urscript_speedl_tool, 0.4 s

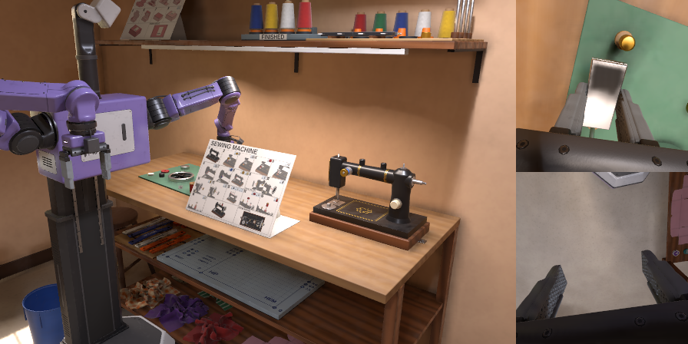R -445 348 1082, 0 100 0, 64 0 77, 94. L -155 579 2005, 2 100 1, -58 2 -81, 37. Base. Camera 1445, 0 29 96, 100 -1 0

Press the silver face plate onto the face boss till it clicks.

speedl(in_tool([0.000, 0.000, 0.000, 0.00, 0.00, 0.00]), a=5) # right
rq_move(0) # right
speedl(in_tool([0.215, -0.119, -0.144, 0.40, 0.16, -0.03]), a=5) # left
rq_move(181) # left
set_base([0.000, 0.000, 0.000])
